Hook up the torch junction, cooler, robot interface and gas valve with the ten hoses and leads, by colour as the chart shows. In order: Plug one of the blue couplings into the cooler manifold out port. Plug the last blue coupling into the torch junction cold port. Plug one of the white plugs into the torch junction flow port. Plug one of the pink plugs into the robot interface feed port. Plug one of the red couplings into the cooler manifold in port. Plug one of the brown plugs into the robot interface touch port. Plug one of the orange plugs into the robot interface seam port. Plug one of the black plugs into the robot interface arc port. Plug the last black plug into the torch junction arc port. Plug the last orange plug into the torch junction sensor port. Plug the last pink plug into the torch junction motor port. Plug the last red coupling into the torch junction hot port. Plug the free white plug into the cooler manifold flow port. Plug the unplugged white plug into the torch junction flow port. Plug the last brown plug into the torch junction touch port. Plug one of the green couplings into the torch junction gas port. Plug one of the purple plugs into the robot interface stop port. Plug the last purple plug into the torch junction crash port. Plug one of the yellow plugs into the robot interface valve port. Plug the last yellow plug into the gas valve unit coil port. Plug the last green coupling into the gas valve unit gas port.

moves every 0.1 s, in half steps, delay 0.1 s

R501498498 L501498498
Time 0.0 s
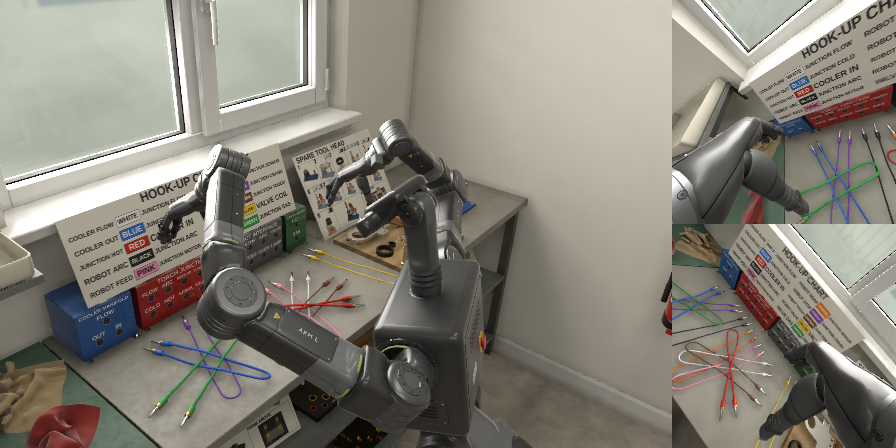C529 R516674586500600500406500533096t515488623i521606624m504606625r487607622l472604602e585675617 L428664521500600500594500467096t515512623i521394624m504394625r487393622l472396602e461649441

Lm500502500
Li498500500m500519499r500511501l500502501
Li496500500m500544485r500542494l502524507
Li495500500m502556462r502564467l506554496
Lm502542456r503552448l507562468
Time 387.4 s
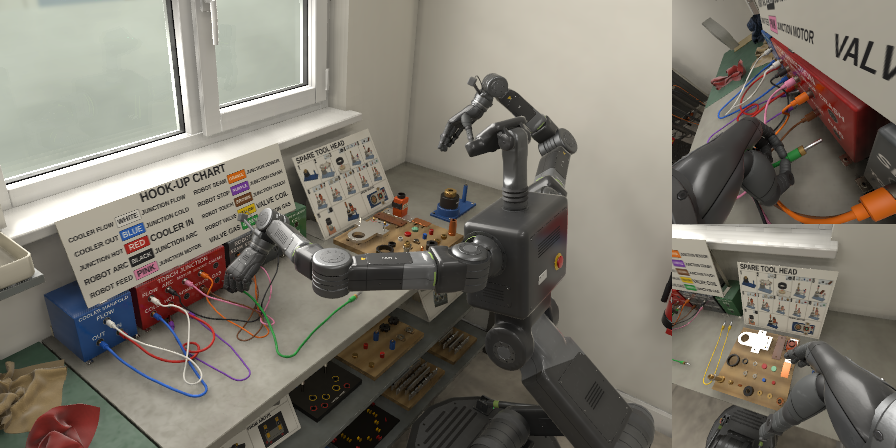C529 R604668689485579441430534563096t515488623i521606624m504606625r487607622l472604602e691670696 L438742583488599510564500577000t518462607i519447609m507455563r490457555l478458551e504692532

L496508501t502478485i505522483m500499499r499499499l500499499
Lt501482488i504519486m500499498
Lt501486491i503515489
L502498500
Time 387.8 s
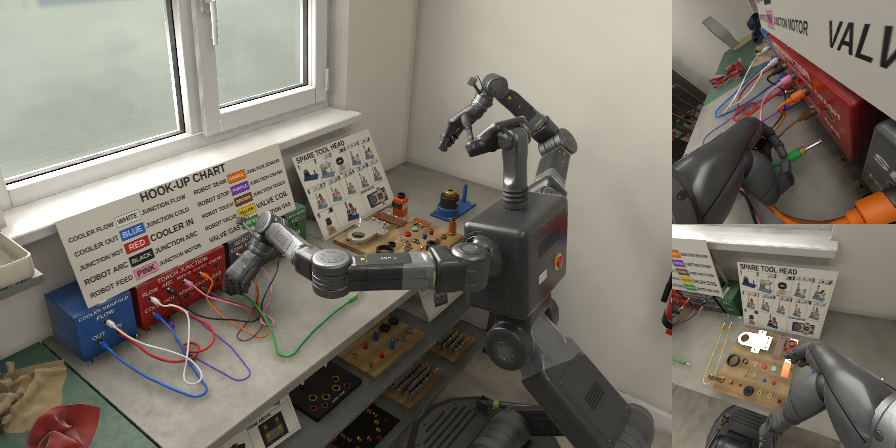C529 R604668689485579441430534563096t515488623i521606624m504606625r487607622l472604602e691670696 L437744584487599510563500577000t518463607i519447609m507454562r490456555l478457550e504693533

Lm500500501l500501501
hold
hold
L495498503502500501500
L490496509503498503500r500500501l501500500
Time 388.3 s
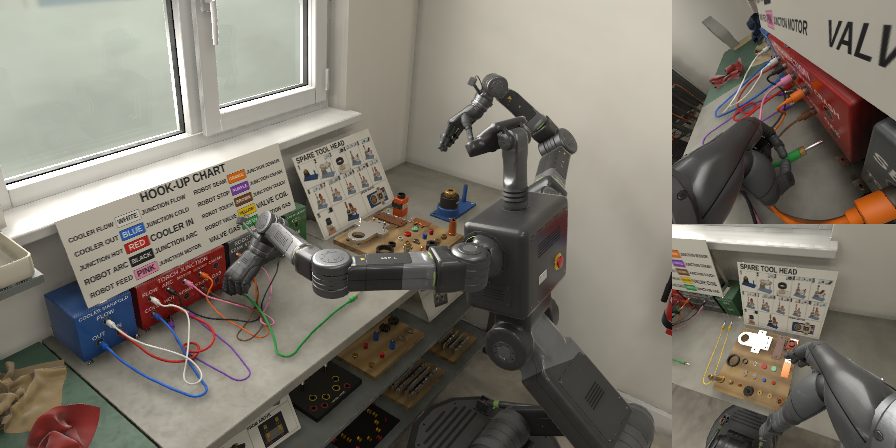C529 R604668689485579441430534563096t515488623i521606624m504606625r487607622l472604602e691670696 L437744584487599510563500577000t519463607i519447609m507454562r489456555l477458550e504693533

L484496512503498503500
L484496512503498503500
L484498512
L486498512
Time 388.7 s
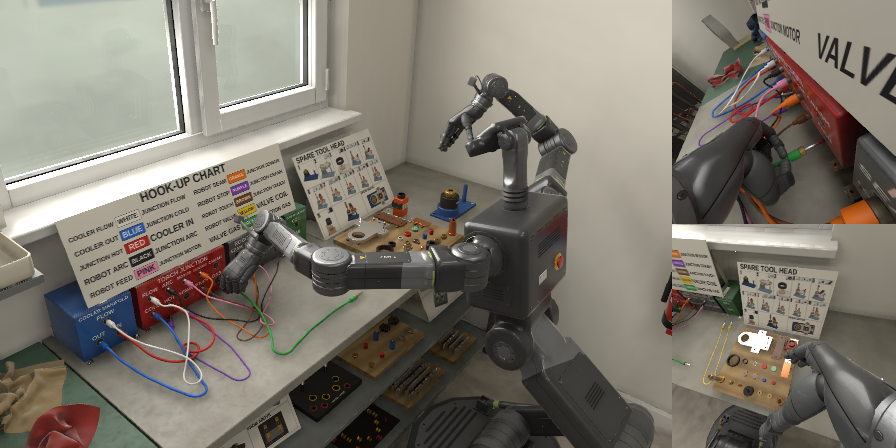C529 R604668689485579441430534563096t515488623i521606624m504606625r487607622l472604602e691670696 L434744586485598512562500578000t519463607i519447609m507454562r490456556l478458551e504693536

L488498509
L492496508
hold
hold
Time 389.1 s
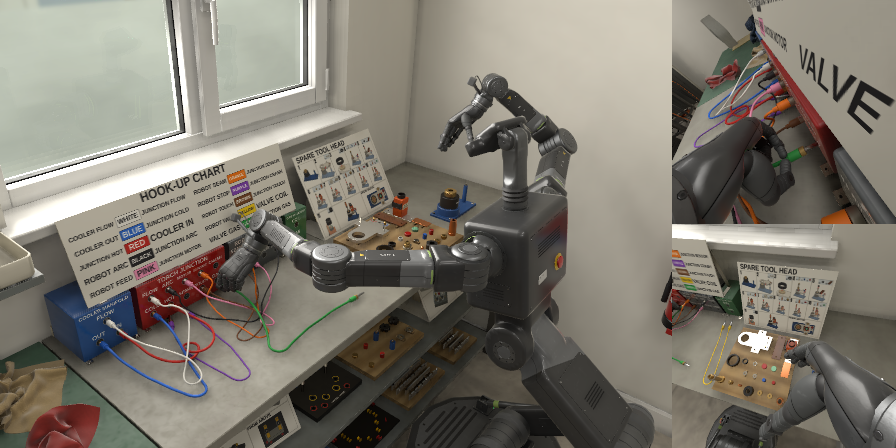C529 R604668689485579441430534563096t515488623i521606624m504606625r487607622l472604602e691670696 L431744588485598512562500578000t518463607i519447609m507454562r490456556l478458551e504693540

L500498500t501483489i503517487
Lt502481488i504519486
Lt502479486i504521484
L498496500502500501500t503476483i506523480
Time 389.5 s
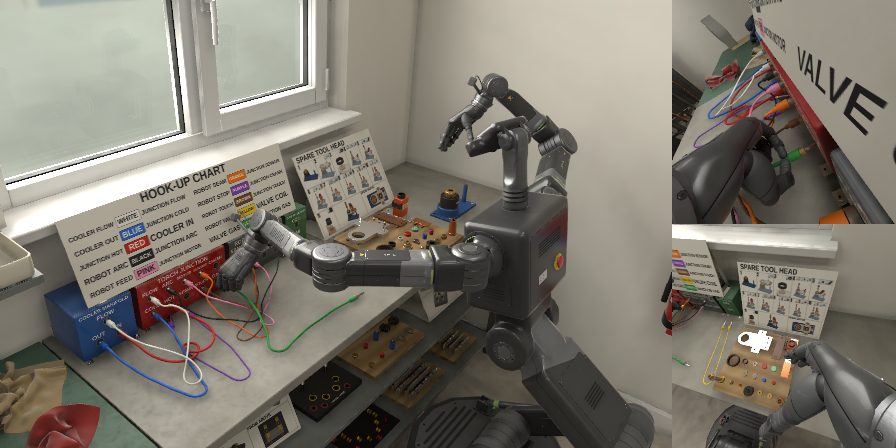C529 R604668689485579441430534563096t515488623i521606624m504606625r487607622l472604602e691670696 L431744588485598512562500578000t518463607i519447609m507454562r490456556l478458551e504693540

L495496503503500505500t503473480i506525477
L491496506506500507500t504472479i507526476
L490496509506500507500
L488496511
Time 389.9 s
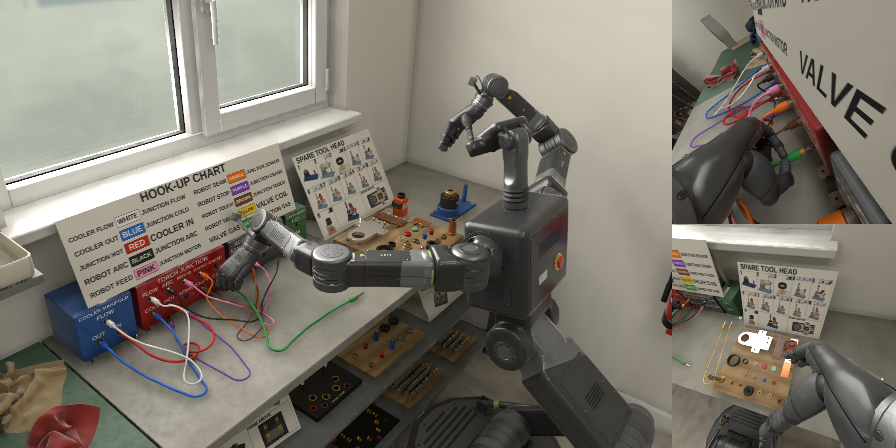C529 R605668689485579441430534563096t515488623i521606624m504606625r487607622l472604602e691670696 L430743589482597515562500578000t518463607i519447609m507454562r490456556l478458551e504693540

L488496511503498503500
L489496513503500503500
L487496515503500505500
L487496515
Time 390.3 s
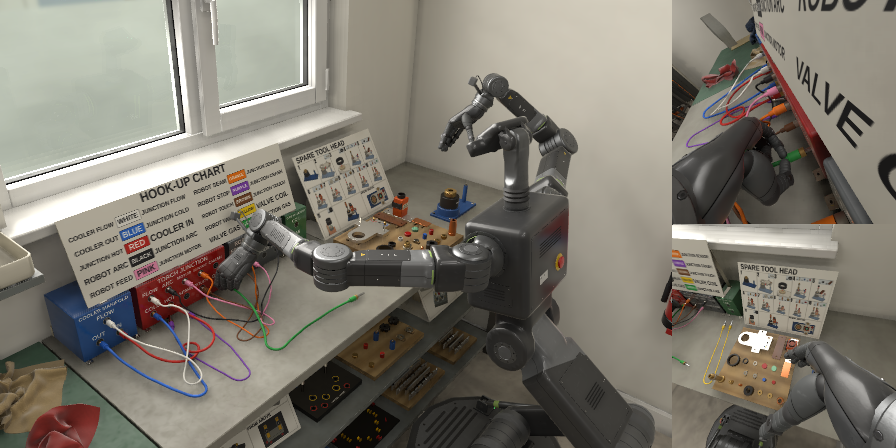C529 R605668689485579441430534563096t515488623i521606624m504606625r487607622l472604602e691670696 L429743590480597516562500579000t518462607i519447609m507454562r490456556l478458551e504694541

hold
hold
L497494505
hold
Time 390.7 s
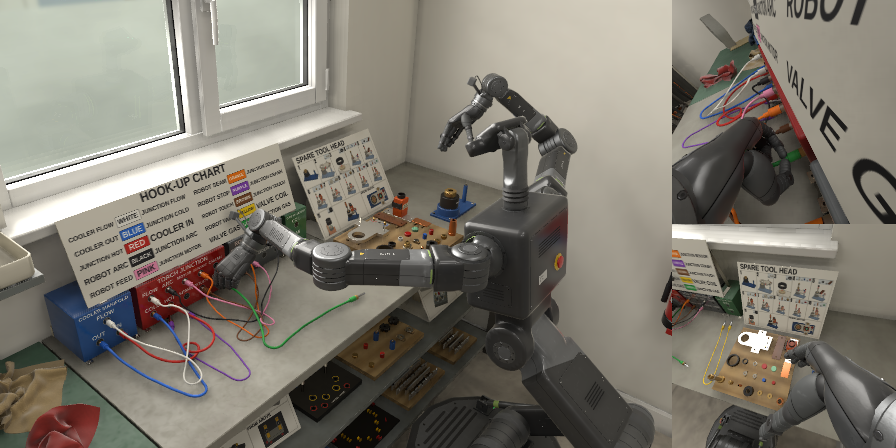C529 R604668689485579441430534563096t515488623i521606624m504606625r487607622l472604602e691670696 L427743592479596516562500579000t518462607i519447610m507454562r490456556l478458551e504694543

hold
L493496506
L490498509
L488498509
hold
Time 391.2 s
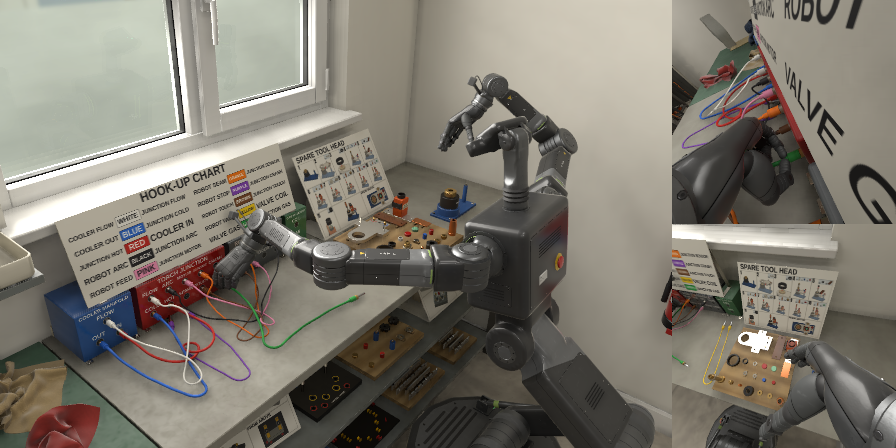C529 R605668689485579441430534563096t515488623i521606624m504606625r487607622l472604602e691670696 L427743592479597516562500579000t518462607i519447610m507454562r490456556l478458551e504694544

L491498506
L495498503
L498498500
L503498497
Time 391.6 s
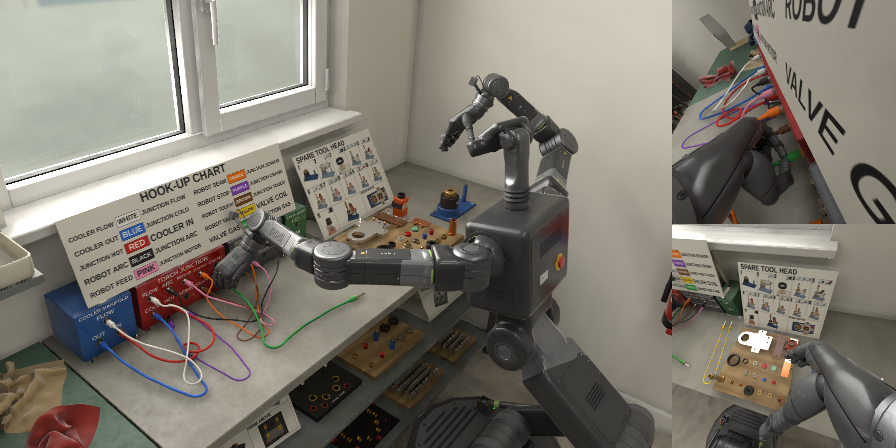C529 R605668689485579441430534563096t515488623i521606624m504606625r487607622l472604602e691670696 L427743592479596516562500578000t518462607i519447610m507454562r490456556l478458551e504694544

L503498497
hold
hold
hold
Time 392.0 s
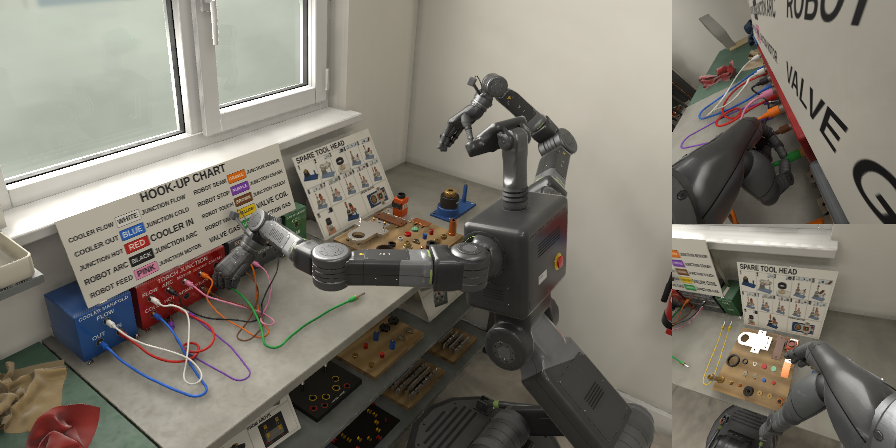C529 R604668689485579441431534563096t515488623i521606624m504606625r487607622l472604602e691670696 L427743592479596517562500578000t518462607i519447610m507454562r490456556l478458551e504694542

L500496500
L500496502t503478483i505521481m500501502r500501501l500501501
Lt501491494i502507492m500503504r501504504l501503503
L500498502t500504499i500493498m500503508r500503508l501502507
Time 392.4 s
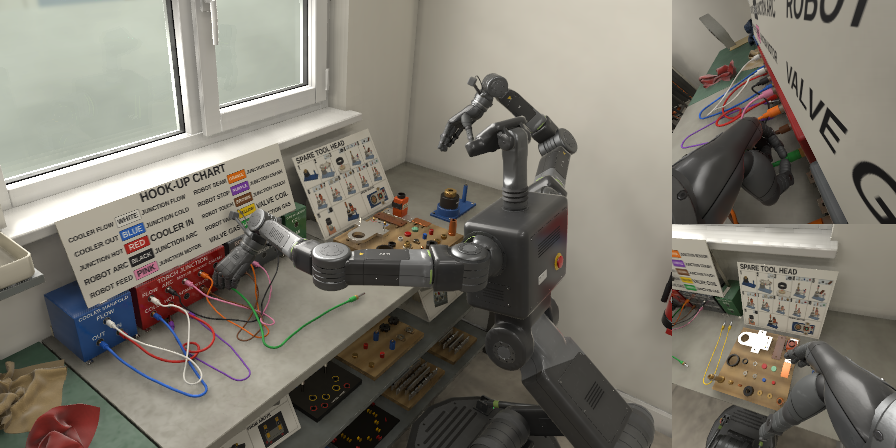C529 R604668689485579441430534563096t515488623i521606624m504606625r487607622l472604602e691670696 L427743592479596516562500578000t518462607i519447609m507455563r490457556l478459551e504694542

Lt500508500i499490498m499500507r500501505l501502507
L500496500t500510501i499489499m499499505r500500503
L500488498t500508500i499494500m500499505r500500502
L503478495t500502500m500501503l500500502
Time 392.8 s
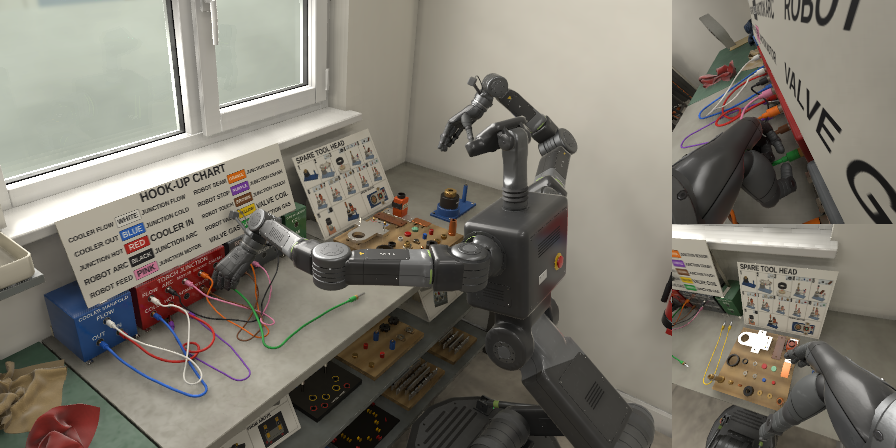C529 R604668689485579441430534563096t515488623i521606624m504606625r487607622l472604602e691670696 L427743592479596517562500578009t518470607i518436607m506456571r490460563l478461558e504694543

L510458491i500501501m500500502r500500502
L519442483t500498500m500500501r500500502
L527428469
L536422452
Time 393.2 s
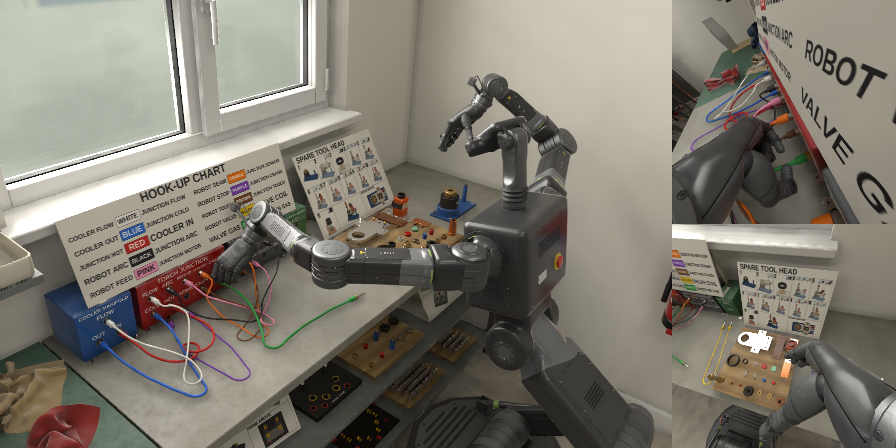C529 R604668689485579440430534563096t515488623i521606624m504606625r487607622l472604602e691670696 L429735590479596517562500578009t518470607i518436608m506457574r490460565l478461560e504691540

L541432431500500498500
L538448409
L529470388499500496500
L522484377
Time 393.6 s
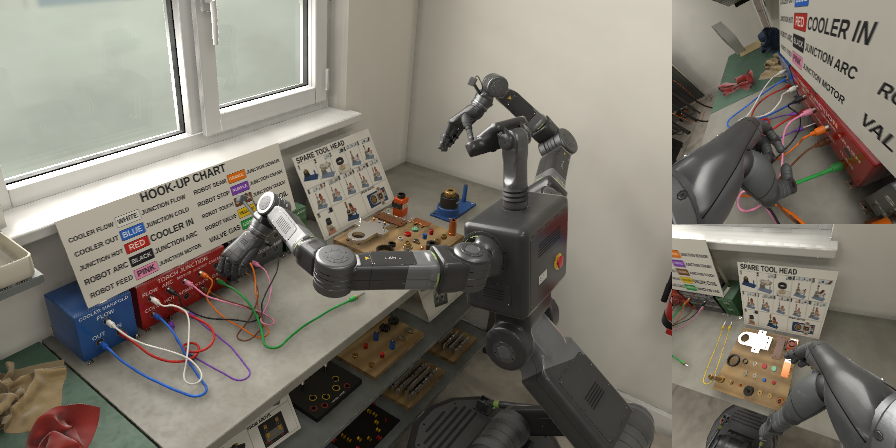C529 R604668689485579440430534563096t515488623i521606624m504606625r487607622l472604602e691670696 L436723576479596516562500578008t518470606i518436608m506457574r490460566l478461560e505686525

L518494370497500497500
L518498368
L516498369
L516498369500500498500
